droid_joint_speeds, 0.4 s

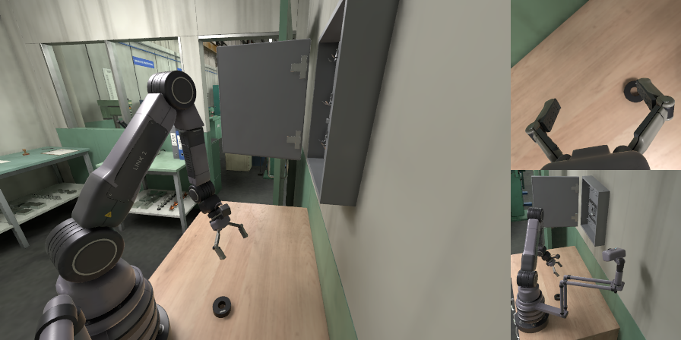R joints -14 35 141 -86 38 -5, 307 -50 183, 16 -59 -79, -97 -24 -2, 92. Camera 42 -431 607, 63 69 -35, 74 -67 0

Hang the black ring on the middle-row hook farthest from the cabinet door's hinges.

[-0.08, 0.61, 0.13, -0.74, -0.19, 1.24, 0.00]
